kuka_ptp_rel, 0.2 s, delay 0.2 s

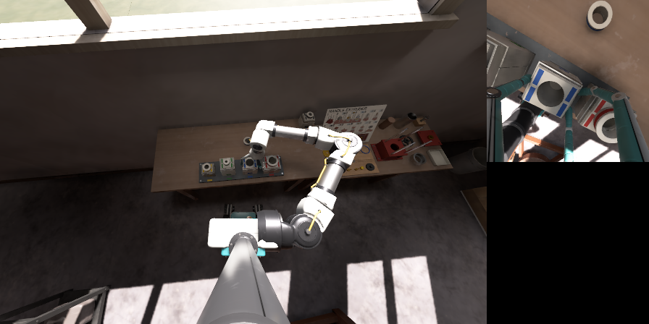R joints 93 39 -101 113 -92 81 -21, 407 -74 107, 0 0 -100, 10 -99 0, 80, tips 0 -87 197, 24 14 198, -20 15 197. Torso joints 403. Base. Camera 45 -7 1063, 36 1 -93, 1 -100 0

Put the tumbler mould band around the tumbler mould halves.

GRIP(125.3)
SET_thumb({thumb_x 0.0, thumb_y -8.3, thumb_z -1.4})
SET_index({index_x 6.0, index_y 3.4, index_z -1.4})
SET_middle({middle_x -8.0, middle_y 4.5, middle_z -2.3})
